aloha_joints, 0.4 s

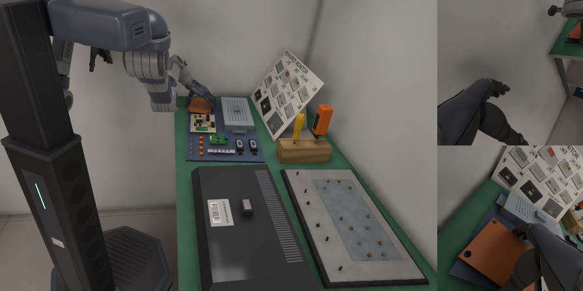R joints -20 47 -4 44 -37 -91 94, 612 -135 18, 4 -3 -100, 32 -95 4, 96, tips 15 -20 118, 21 114 119, 4 114 121, -13 115 117, -28 112 97. L joints 30 25 -17 127 16 -114 -1, 418 254 202, 0 0 -100, -100 0 0, 96, tips 15 12 123, 21 -106 124, 4 -106 125, -13 -107 122, -28 -104 102. Torso joints 617. Base. Camera -564 -653 689, 77 27 -57, 37 -93 7
[0.524, 0.441, -0.298, 2.224, 0.277, -1.988, -0.012, 1.00, 0.015, 0.012, 0.123, 0.021, -0.106, 0.124, 0.004, -0.106, 0.125, -0.013, -0.107, 0.122, -0.028, -0.104, 0.102, -0.344, 0.816, -0.067, 0.769, -0.638, -1.596, 1.632, 1.00, 0.015, -0.020, 0.118, 0.021, 0.114, 0.119, 0.004, 0.114, 0.121, -0.013, 0.115, 0.117, -0.028, 0.112, 0.097, 0.617, 0.000, 0.000, 0.000]

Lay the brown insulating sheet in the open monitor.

[0.524, 0.441, -0.298, 2.224, 0.277, -1.988, -0.012, 1.00, 0.015, 0.012, 0.123, 0.021, -0.106, 0.124, 0.004, -0.106, 0.125, -0.013, -0.107, 0.122, -0.028, -0.104, 0.102, -0.348, 0.784, -0.086, 0.814, -0.644, -1.579, 1.597, 1.00, 0.015, -0.020, 0.118, 0.021, 0.114, 0.120, 0.004, 0.115, 0.121, -0.013, 0.114, 0.117, -0.028, 0.112, 0.097, 0.617, 0.000, 0.000, 0.001]
